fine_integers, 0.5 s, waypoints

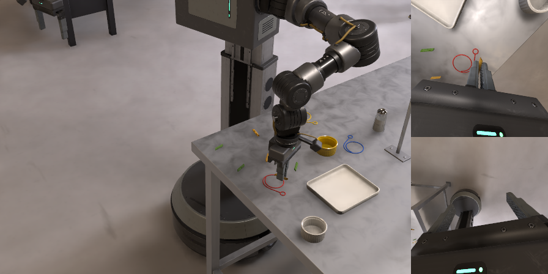R 538 -374 303, 0 0 -100, 0 -100 0, 110. L 470 520 84, 2 -1 -100, 100 5 2, 6. Base. Camera 1487 1059 1087, -62 -50 -61, -62 78 -1
53786,-37362,30318,-31415,7,5,11000,46971,51994,8351,21524,22611,178,612,0,0,0

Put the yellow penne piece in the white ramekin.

53799,-37397,30311,-31414,9,8,11000,54108,66322,6924,15874,26992,695,642,-2,0,-1
